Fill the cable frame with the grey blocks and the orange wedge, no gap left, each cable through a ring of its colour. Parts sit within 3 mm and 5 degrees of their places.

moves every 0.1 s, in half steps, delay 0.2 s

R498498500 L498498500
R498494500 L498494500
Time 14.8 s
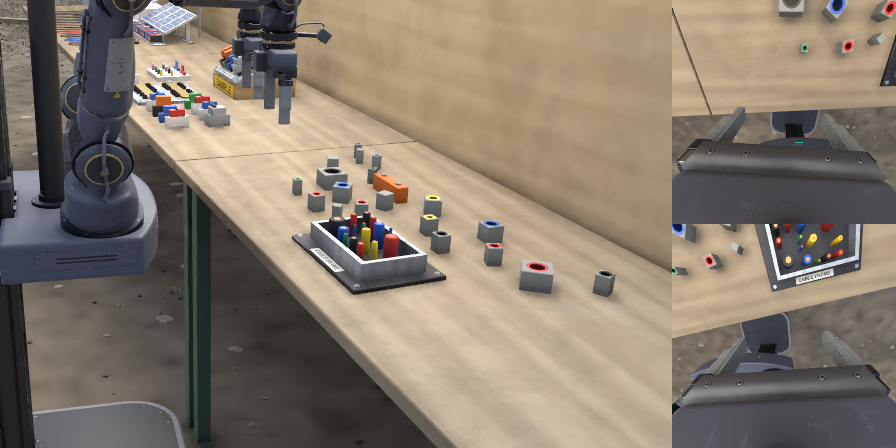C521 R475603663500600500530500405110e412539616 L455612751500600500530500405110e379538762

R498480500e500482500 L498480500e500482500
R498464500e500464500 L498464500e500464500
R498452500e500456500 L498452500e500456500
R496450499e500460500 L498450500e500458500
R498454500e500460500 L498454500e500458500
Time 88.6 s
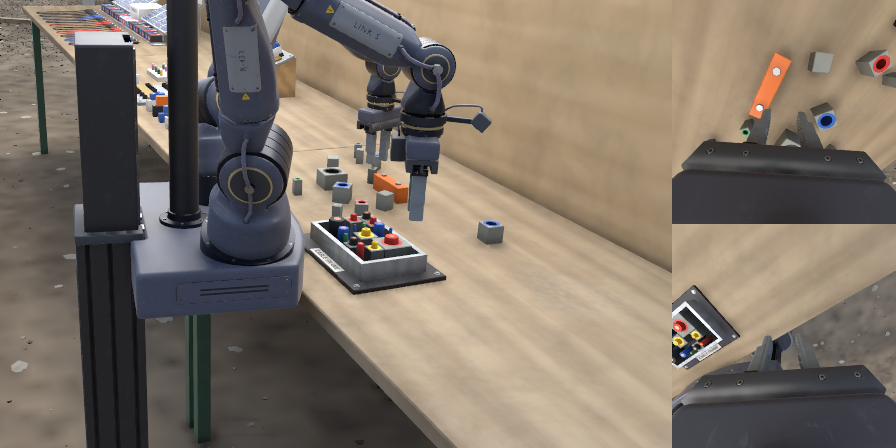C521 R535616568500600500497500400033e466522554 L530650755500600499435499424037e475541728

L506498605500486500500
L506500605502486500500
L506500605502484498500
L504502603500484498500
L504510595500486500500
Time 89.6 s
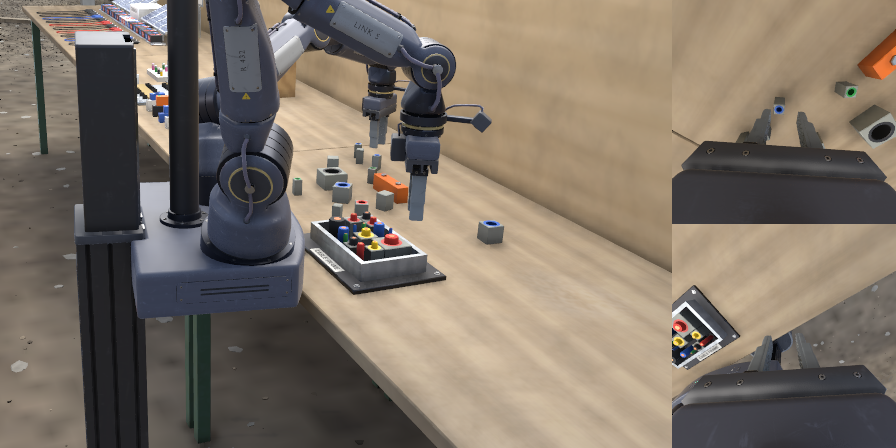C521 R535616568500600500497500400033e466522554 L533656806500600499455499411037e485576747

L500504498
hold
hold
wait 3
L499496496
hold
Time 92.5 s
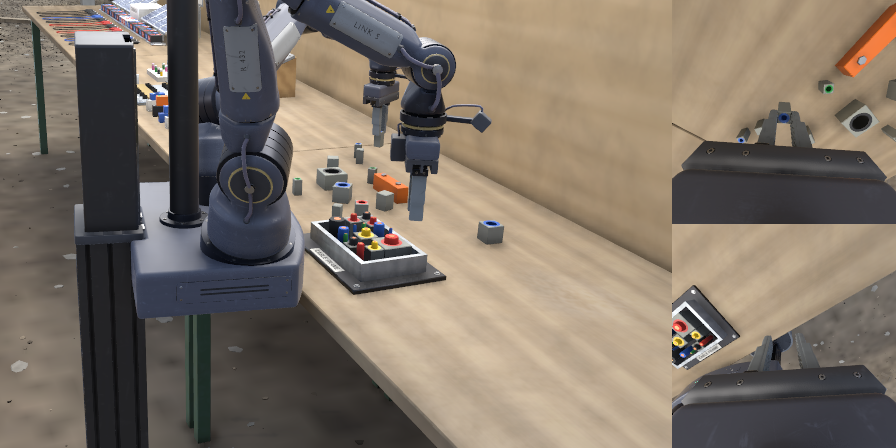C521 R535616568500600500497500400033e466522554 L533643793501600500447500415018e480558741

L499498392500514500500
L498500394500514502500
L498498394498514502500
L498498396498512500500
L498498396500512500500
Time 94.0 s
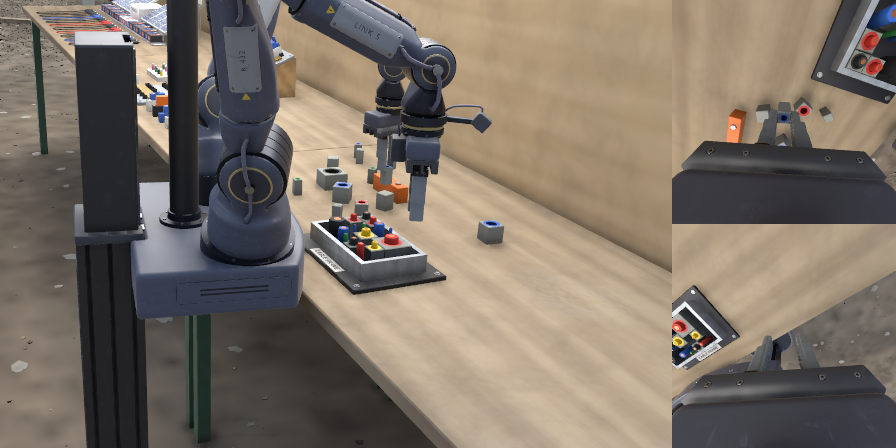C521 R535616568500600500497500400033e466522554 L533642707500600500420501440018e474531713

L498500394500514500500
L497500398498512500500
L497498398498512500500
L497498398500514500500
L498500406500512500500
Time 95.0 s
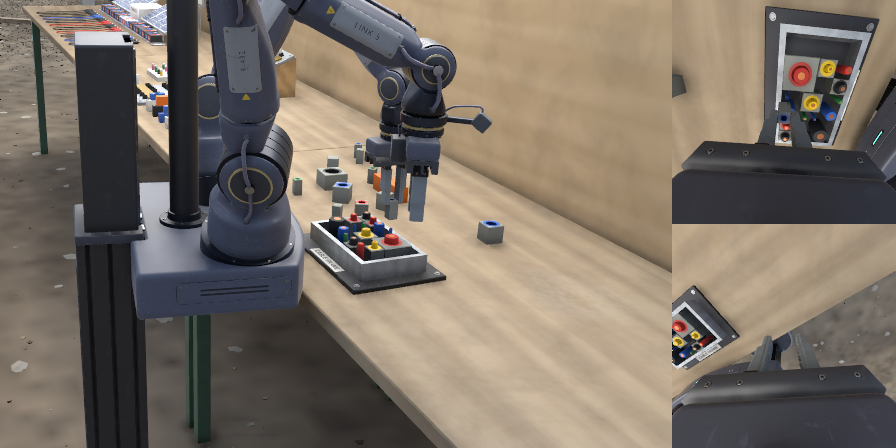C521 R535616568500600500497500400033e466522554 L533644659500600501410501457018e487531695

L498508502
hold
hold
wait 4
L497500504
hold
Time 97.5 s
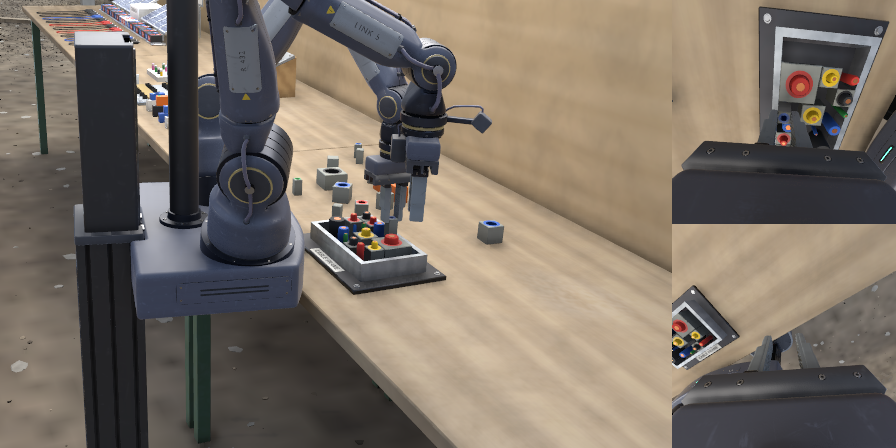C521 R535616568500600500497500400033e466522554 L533652658500600500410500457018e493535692

L498508502
L498510502
L498510502
L498510500
L498510500
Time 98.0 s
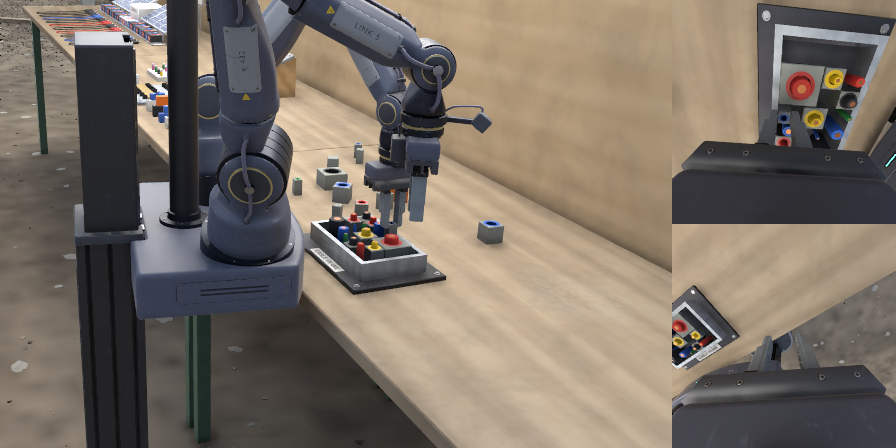C521 R535616568500600500497500400033e466522554 L533655658500600500410500457018e495536691

L498510500
L498508502
L498508502
L498508502500500500510
L498506500500500500505
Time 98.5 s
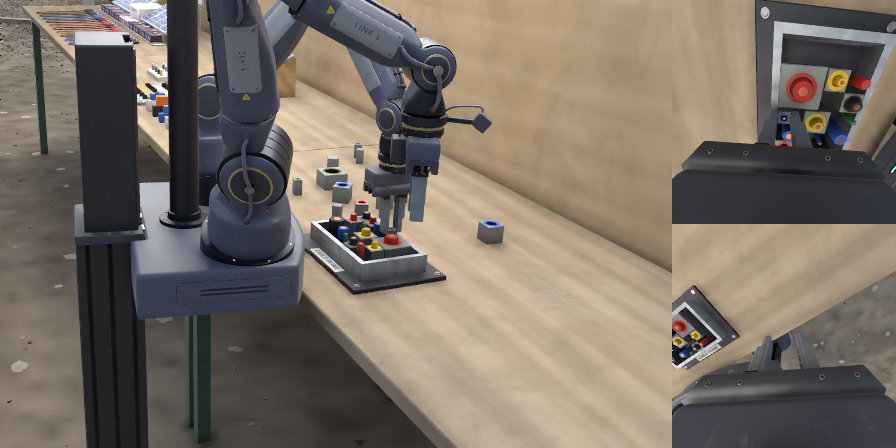C521 R535616568500600500497500400033e466522554 L533658658500600500410500457018e497537690

hold
hold
hold
hold
hold
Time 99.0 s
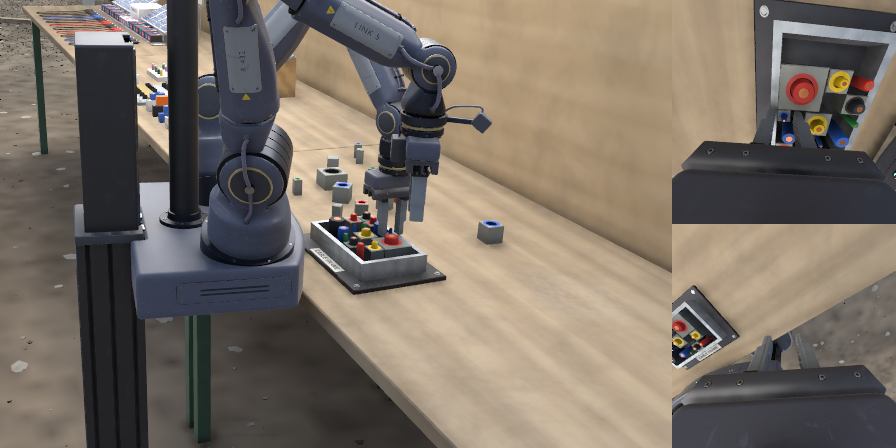C521 R535616568500600500497500400033e466522554 L533659658500600500410500457023e498538690

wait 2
L498486502
L497472506
L496462522500494500500
L496460542500490500514
L496470573500486500500
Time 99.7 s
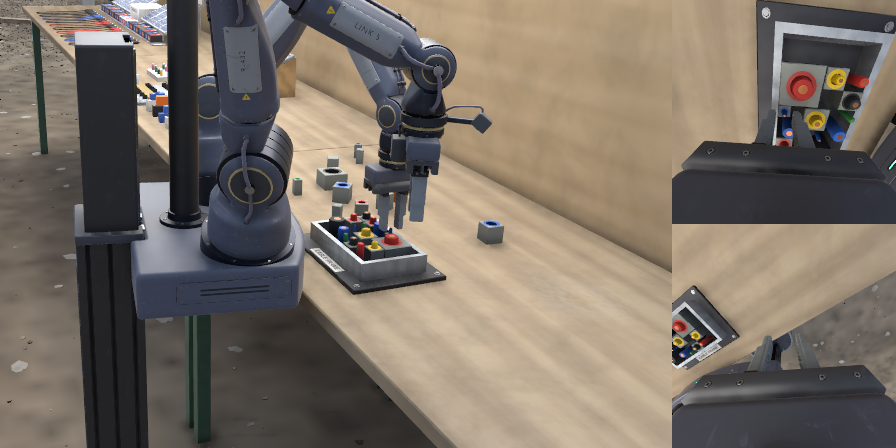C521 R535616568500600500497500400033e466522554 L533654660500600500410500456023e494536692

L496482595500482500500
L494492603500480500500
L494496605500480500500
L494498605500480500500
L496500605500480500500
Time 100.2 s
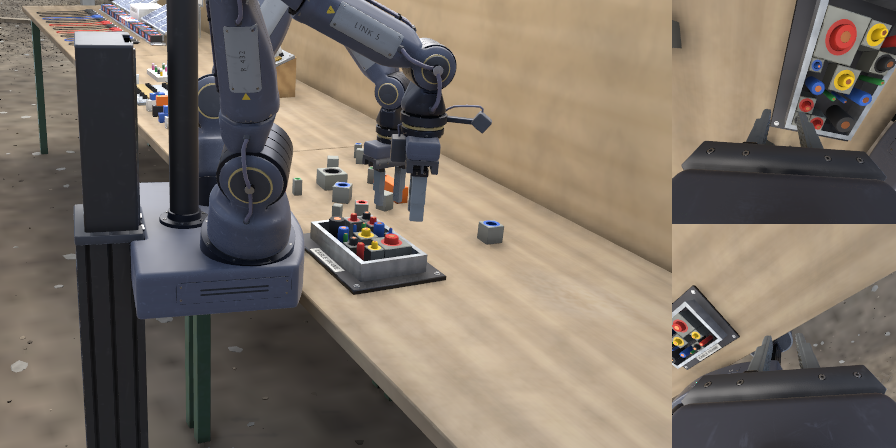C521 R535616568500600500497500400033e466522554 L532650681500600500418500443037e486533702

L494500603500482500500
L494498605500480500500
L494498603502480500500
L496500605502480500500
L494500603500482500500
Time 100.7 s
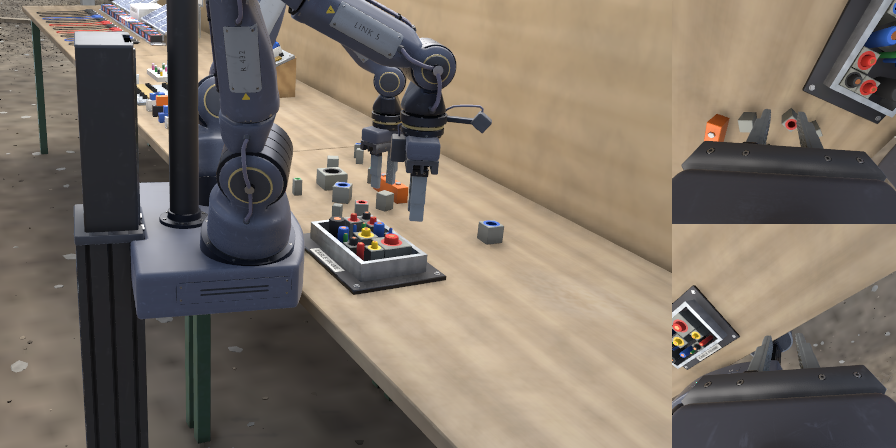C521 R535616568500600500497500400033e466522554 L531649713500600500431500427037e477534715

L494500605500480500500
L494498603502480500500
L496498605502480498500
L496498603500480498500
L494500603500480500500
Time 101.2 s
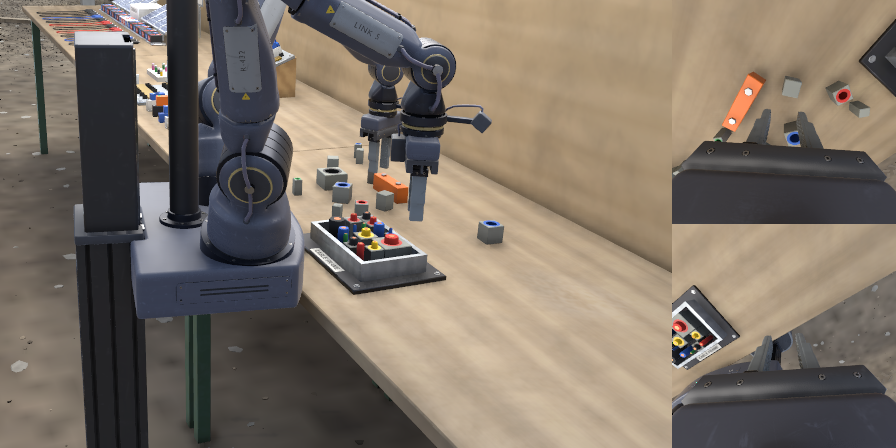C521 R535616568500600500497500400033e466522554 L530650741500600500446500416037e475538724

L494502603502482500500
L495504599502482500500
L495510589500482500500
L495520577500484498500
L496526550
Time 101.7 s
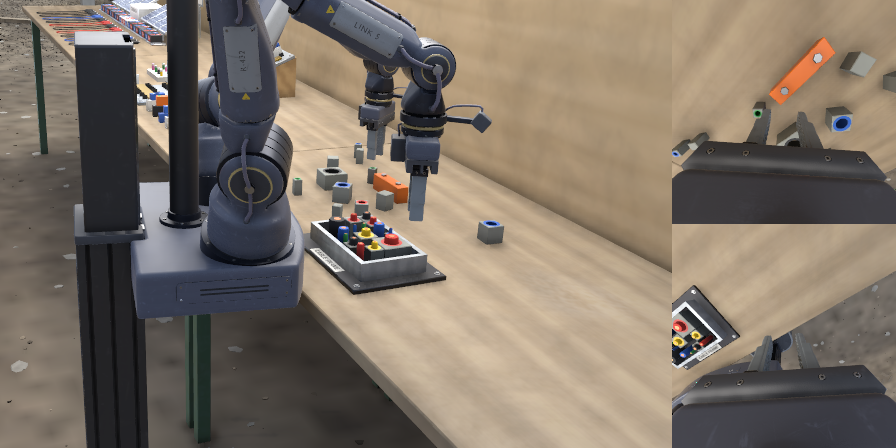C521 R535616568500600500497500400033e466522554 L529651766500600500461500408037e476544731

L498528532502496500500
L499520514
L499512504
L498506500
hold
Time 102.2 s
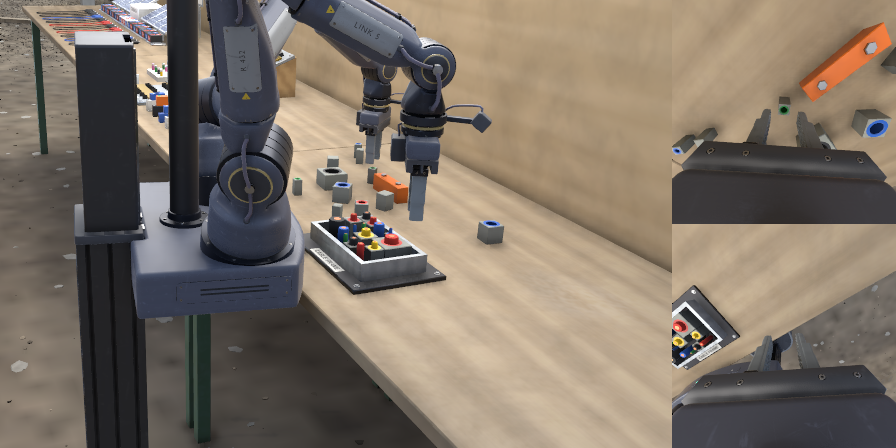C521 R535616568500600500497500400033e466522554 L529657777500600500466500406037e479553737

hold
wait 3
L499496496
hold
hold
hold
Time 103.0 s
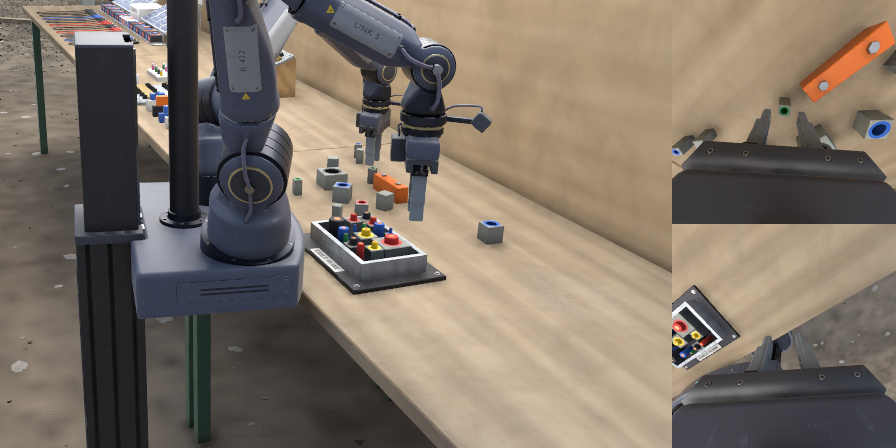C521 R535616568500600500497500400033e466522554 L529658777500600500466500406037e479553737

L498518498
L500534498500502500476
L500528498
L498508500500500498500
L498500498
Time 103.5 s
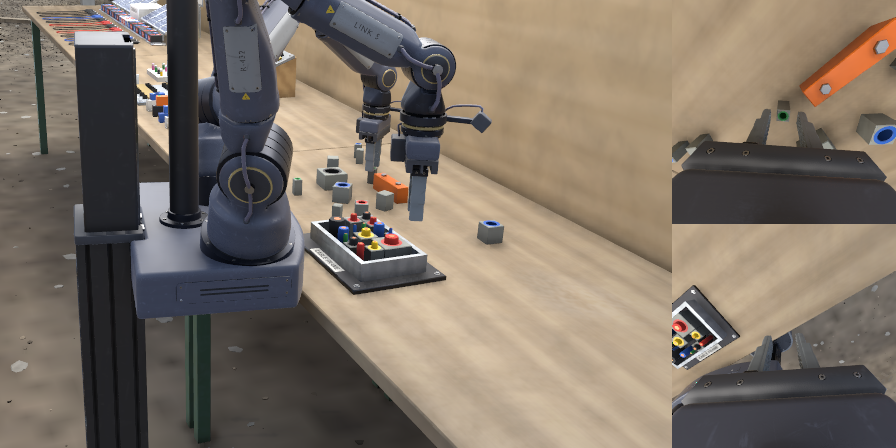C521 R535616568500600500497500400033e466522554 L529663777500600500465500406037e481555738

L498498498
hold
L498498500500500500491
hold
L498496500500500500491
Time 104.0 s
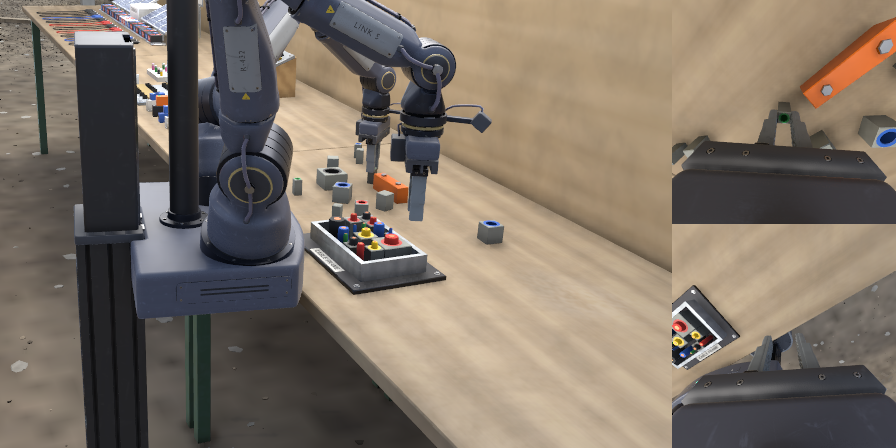C521 R535616568500600500497500400033e466522554 L529663777500600500466500406018e481555738

L498482498
L500464498
L499442494500502500500
L496426487500506500500
L492426460500512500500
L489434431500516500500
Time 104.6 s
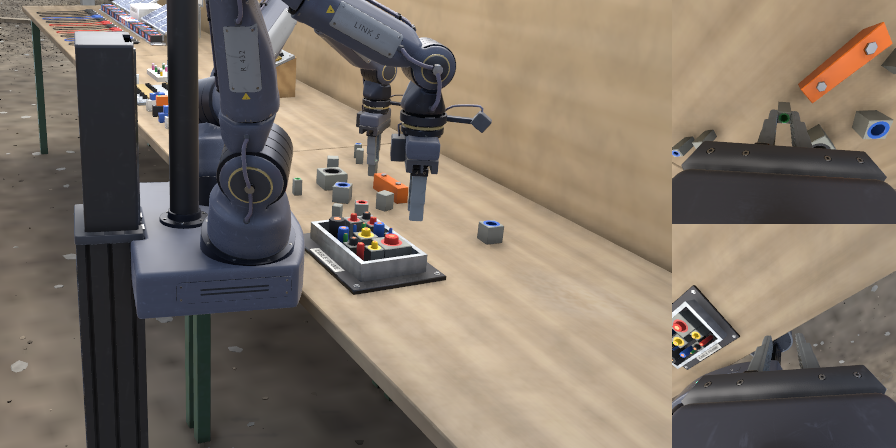C521 R535616568500600500497500400033e466522554 L529654776500600500464500407018e477549735

L486458406500518500500
L484482395500518502500
L482494393498518502500
L482498393498518500500
L482500393500518500500
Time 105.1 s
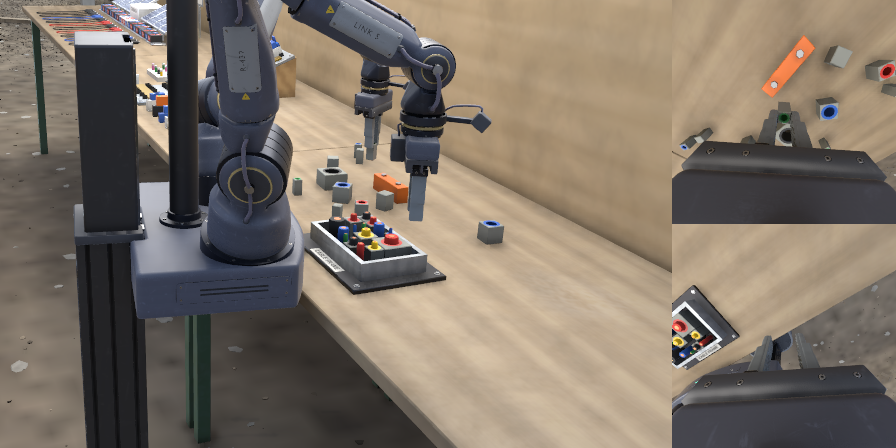C521 R535616568500600500497500400033e466522554 L526642754500600500450500413018e469536724

L483498391500518500500
L484498393500518500500
L484498393500518500500
L484498393498518500500
L482498393498518500500
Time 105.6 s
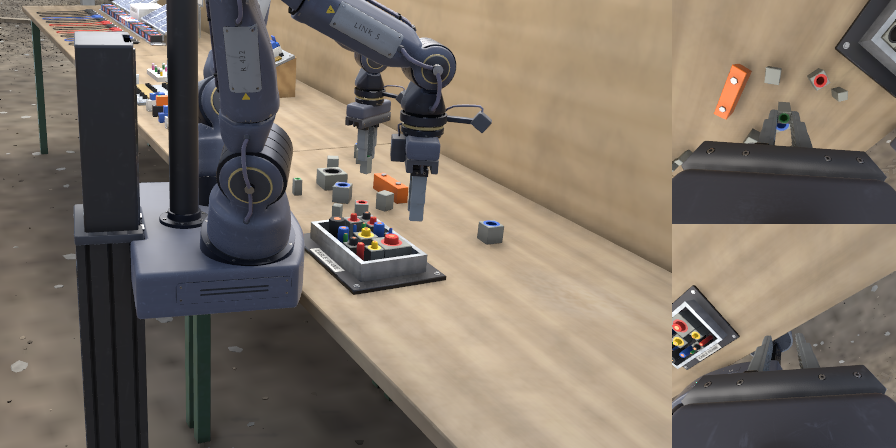C521 R535616568500600500497500400033e466522554 L522642724500600501436501423018e464529716

L483500391500518502500
L482500393500518502500
L482498393498518500500
L484498395498518500500
L483500391500518500500
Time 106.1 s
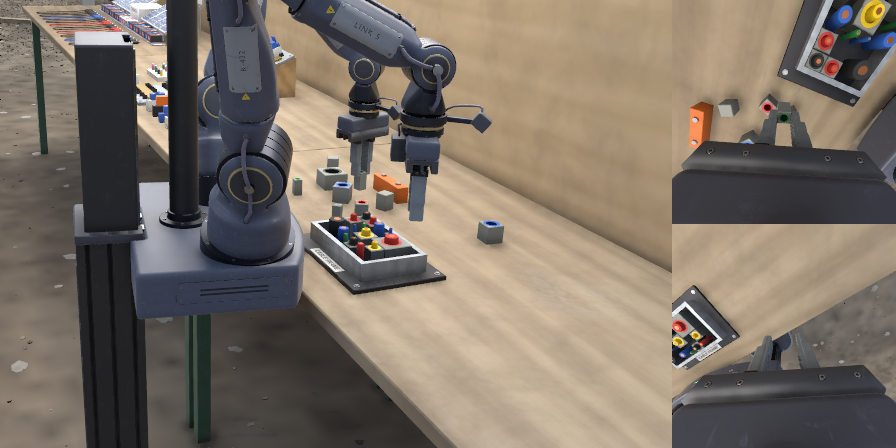C521 R535616568500600500497500400033e466522554 L518642698500600501425500434018e465527711

L482500393500518500500
L482498393498520500500
L484498395498518500500
L486502406498516500500
L486504416500514500500
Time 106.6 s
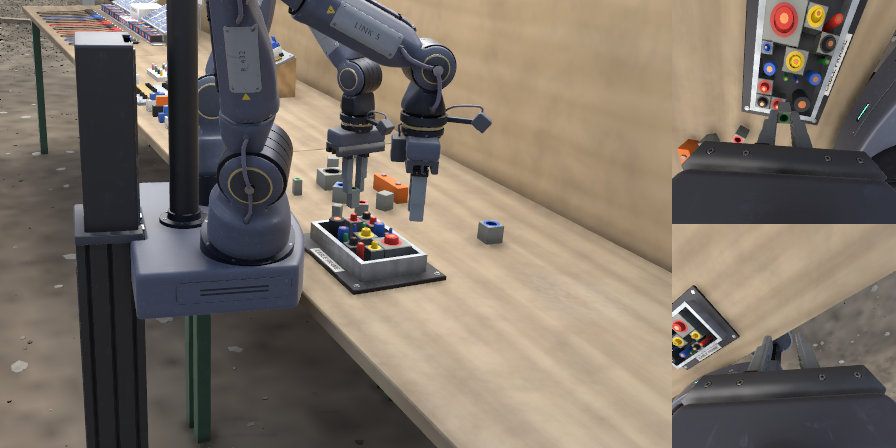C521 R535616568500600500497500400033e466522554 L514642668500600500414500448018e472526702

L488506437500508500500
L490510455
L495514475
L498512491
L498506500
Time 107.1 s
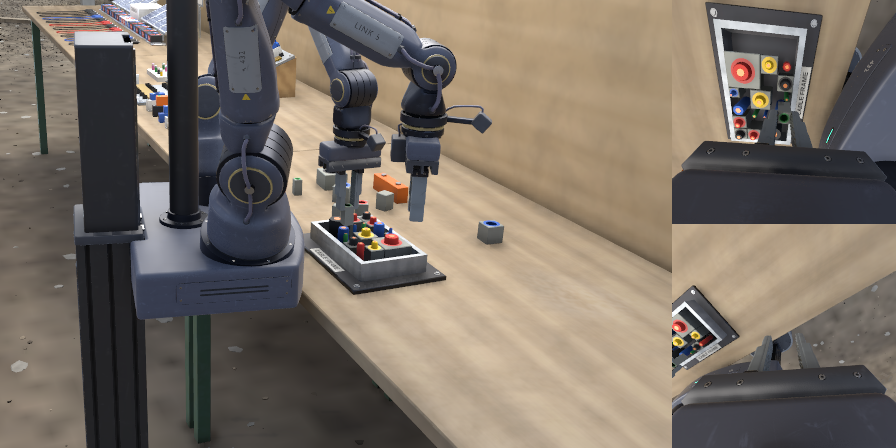C521 R535616568500600500497500400033e466522554 L511644647500600501410500457018e482527690

L498502502
hold
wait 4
L497500504
hold
hold
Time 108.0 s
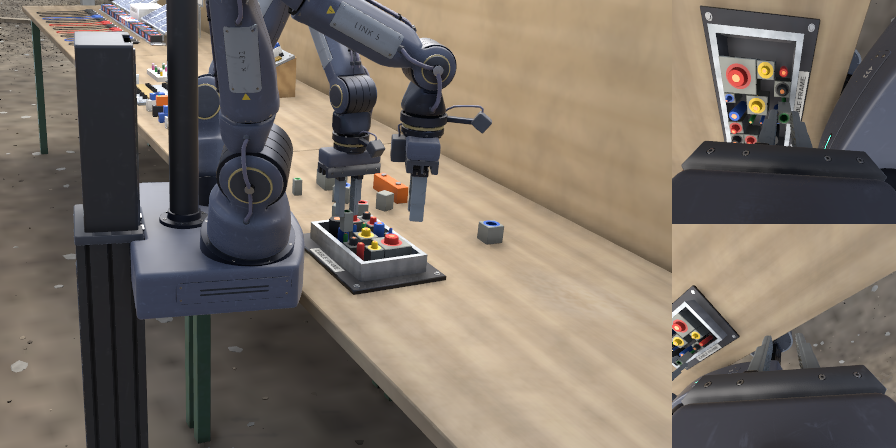C521 R535616568500600500497500400033e466522554 L511646647500600500410500457018e483528689

hold
L498500502
L498504502498500502500
L498508500
L498510500498500502500
L498510502
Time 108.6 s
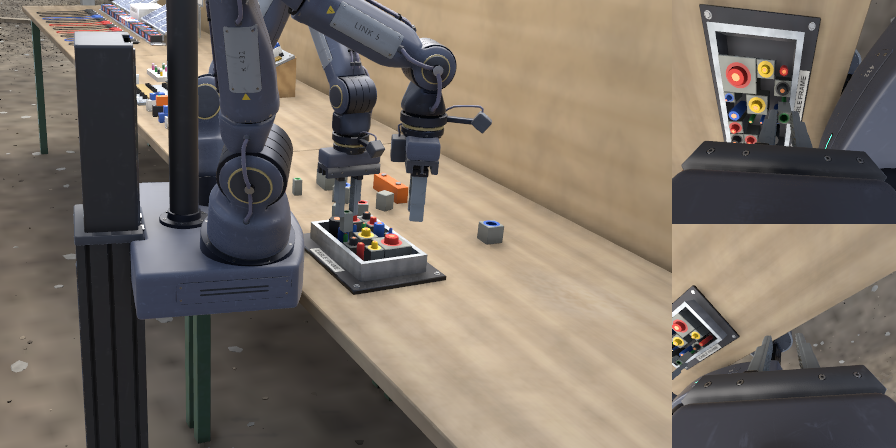C521 R535616568500600500497500400033e466522554 L511647647499600499410499457018e483528690

L498510502
L498510500
L498510502
L498510502
L498510502
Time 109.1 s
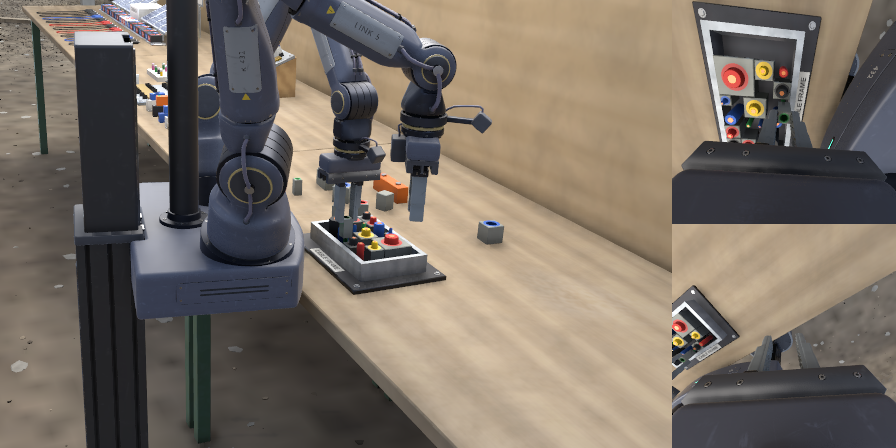C521 R535616568500600500497500400033e466522554 L511649647499600499410498457018e486529689

L498510502
L498510502
L498510502
L498510502
L498510502
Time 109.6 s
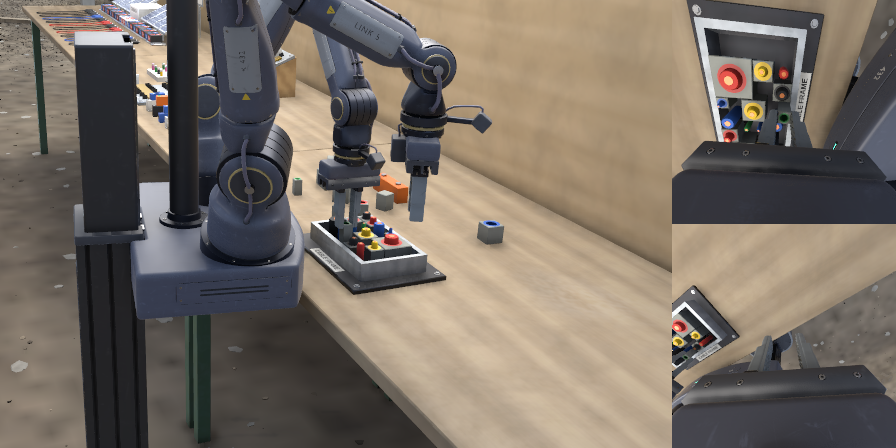C521 R535616568500600500497500400033e466522554 L511653647499600498410498457018e488531687

L498510502
L498510502
L498510502
L498510502
L498510502
